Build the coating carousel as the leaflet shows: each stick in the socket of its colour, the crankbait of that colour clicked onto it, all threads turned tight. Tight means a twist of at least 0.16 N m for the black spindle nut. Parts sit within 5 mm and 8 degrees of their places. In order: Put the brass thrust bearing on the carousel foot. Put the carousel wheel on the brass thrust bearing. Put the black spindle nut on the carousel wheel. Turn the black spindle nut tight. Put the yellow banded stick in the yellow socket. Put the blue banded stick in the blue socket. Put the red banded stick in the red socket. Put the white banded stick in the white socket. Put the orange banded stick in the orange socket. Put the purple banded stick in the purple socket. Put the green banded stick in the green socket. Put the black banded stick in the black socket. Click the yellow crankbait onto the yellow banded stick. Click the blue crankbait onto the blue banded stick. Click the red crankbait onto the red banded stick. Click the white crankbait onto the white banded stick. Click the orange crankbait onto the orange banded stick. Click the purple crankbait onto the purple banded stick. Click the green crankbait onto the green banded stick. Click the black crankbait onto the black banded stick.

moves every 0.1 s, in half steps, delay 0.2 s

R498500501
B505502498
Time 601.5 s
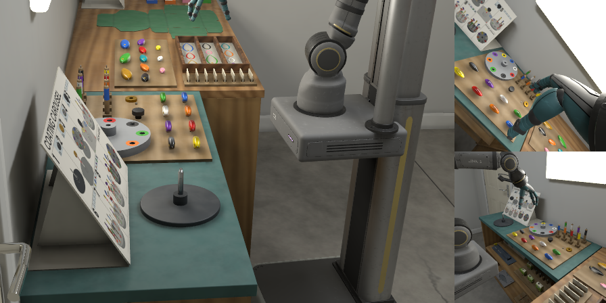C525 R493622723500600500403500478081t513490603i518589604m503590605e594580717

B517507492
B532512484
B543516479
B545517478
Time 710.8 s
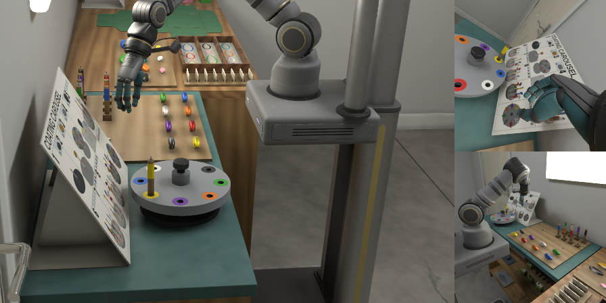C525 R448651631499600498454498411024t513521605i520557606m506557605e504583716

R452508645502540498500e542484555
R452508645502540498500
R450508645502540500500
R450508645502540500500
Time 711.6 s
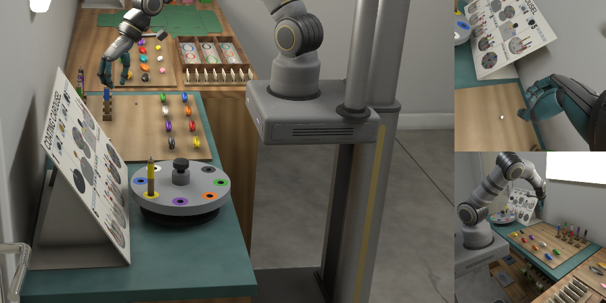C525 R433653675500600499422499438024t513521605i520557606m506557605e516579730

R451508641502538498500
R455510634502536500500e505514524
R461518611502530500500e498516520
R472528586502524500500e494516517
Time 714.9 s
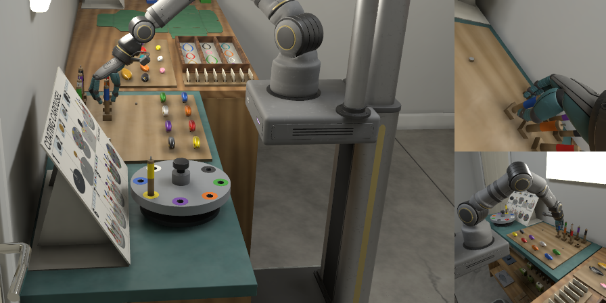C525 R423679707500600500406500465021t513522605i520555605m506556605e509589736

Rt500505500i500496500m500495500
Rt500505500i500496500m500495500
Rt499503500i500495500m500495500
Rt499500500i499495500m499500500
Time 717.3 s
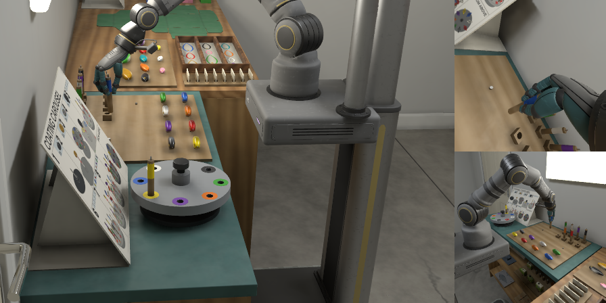C525 R430666685500600500416500445007t513529605i520547606m505549606e512583731

R549484351498456500500
R549484351498456500500
R549484351498456500500
R549484351500456500500
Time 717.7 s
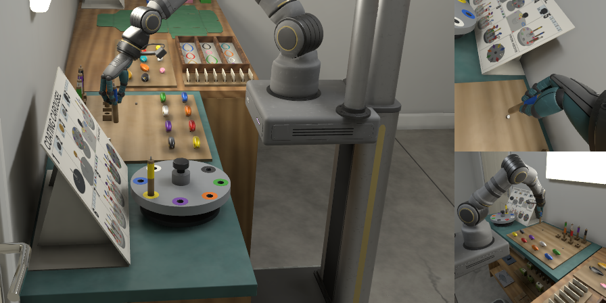C525 R437664662500600500431500428007t513529605i520547606m505550606e508583726

R549484349500456500500
R549484349500456500500e455532438
R549484351500456500500e455538432
R549484351498456500500e456544426
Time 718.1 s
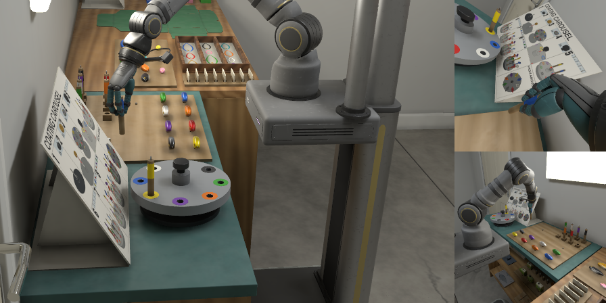C525 R443662642500600500447500415007t513529605i520547605m505550606e503585719

R549484351498456500500e460546414
R550484353498458500500e464550405
R548486355500458500500
R546488362500460500500
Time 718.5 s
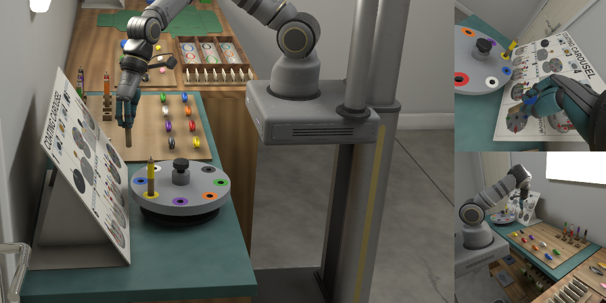C525 R451659616500600500471500404007t513529605i520547605m505550606e495593705

R539500386500466500500
R530514412500474500500
R519530445498484502500
R510538471
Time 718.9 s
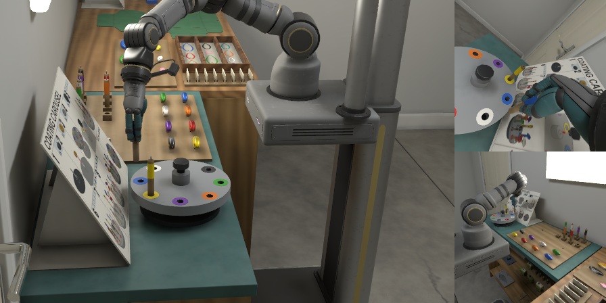C525 R458658595501600501491501400007t513529605i520547605m505550606e493601689

R504532489
hold
hold
hold
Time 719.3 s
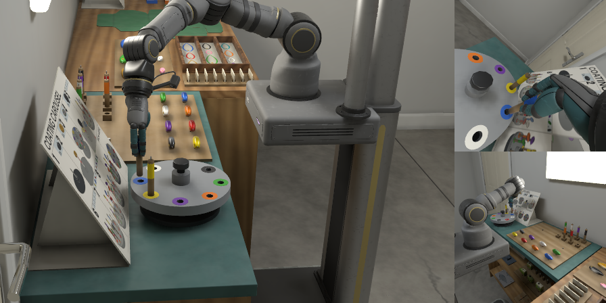C525 R460663590500600500496500400007t513529605i520547605m505550606e492605686

R500500502
hold
hold
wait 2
R501498504
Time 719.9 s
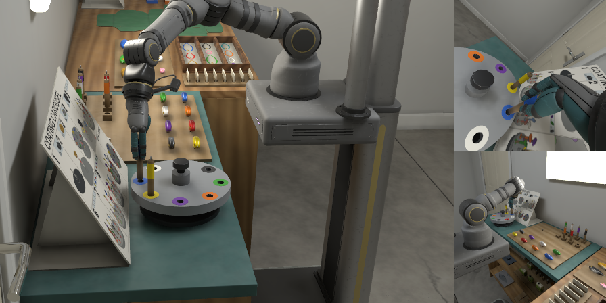C525 R460664590500600500496500400007t513529605i520547605m505550606e492605686

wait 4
R499502504
R501504506498500502500
R501506506
R501506504
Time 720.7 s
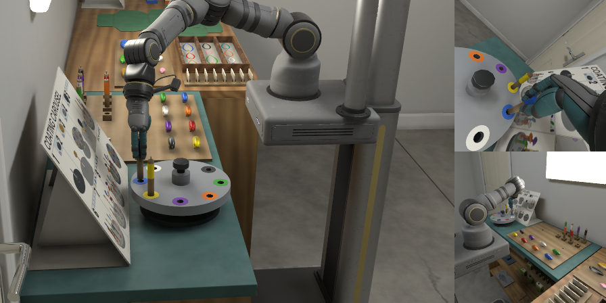C525 R460664590500600500496500400007t513529605i520547605m505550606e492605687

R502506502
R500506502
R500508502
R500508502
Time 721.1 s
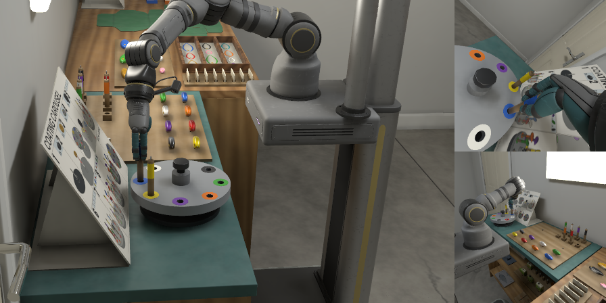C525 R460665591499600499496499400007t513529605i520547605m505550606e492605687

hold
hold
hold
hold
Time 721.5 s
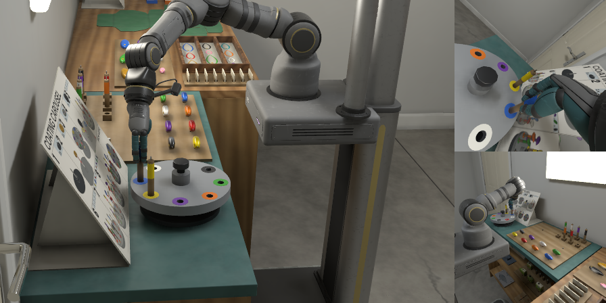C525 R460666591499600499496499400007t513529605i520547605m505550606e492605687

R500508502
R500516502t500505498
R500520500t500502500i500499500m500499500
R500518500t500499500i500501500m500501500
Rt500499500i500502500m500502500
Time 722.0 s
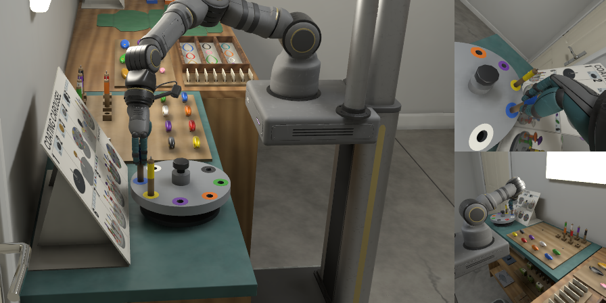C525 R460668591499600499496499400007t513529605i520547605m505550606e491605687

Rt500498500i500503500m500502500
Rt500498500i500503500m500503500
R502496502t500495500i500506500m500505500
R502480502t500494499i500508499m500506499
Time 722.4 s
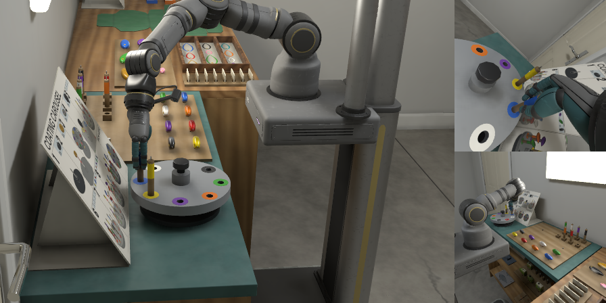C525 R460670590499600499496499400011t513527605i520549606m505552606e491606687

R500456502i500506500m500504499
R500424502
R497398504t500499500e511466506
R498394512500502500500
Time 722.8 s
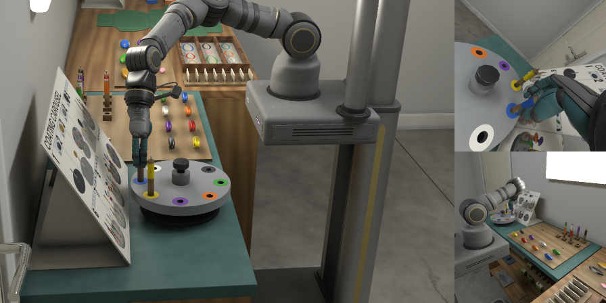C525 R460667591499600499496499400023t512522605i520556605m505557605e492605687

R495404524500506500500
R488434549500512498500
R478462577500520498500
R468484608500528498500
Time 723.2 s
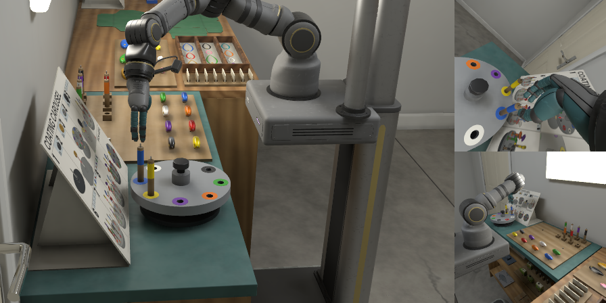C525 R460652592499600499495498400024t512521605i520557606m505557605e493600689

R461496631500536500500
R459504645500540500500e531452610
R457508652500542498500
R457508654500542498500
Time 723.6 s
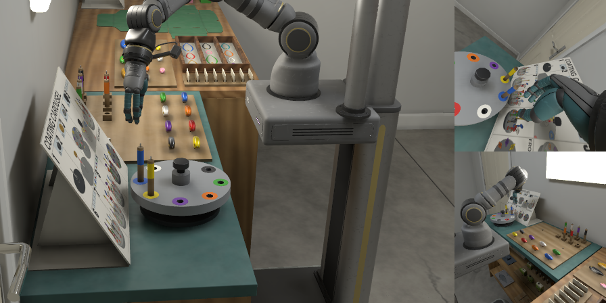C525 R454649610499600498477498403024t512521605i520557606m505557605e497590705

R457508654500542498500
R457508654500542498500
R457508654500542498500
R455508654500542498500
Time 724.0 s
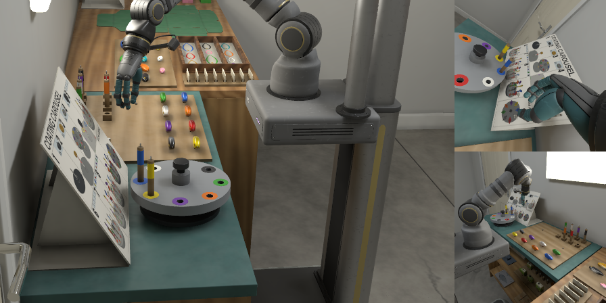C525 R447650634499600498456498410024t512521605i520557606m505557605e504584719

R455508654502542498500
R455508654502542498500
R457508652502542498500e545492548
R457508652502542500500
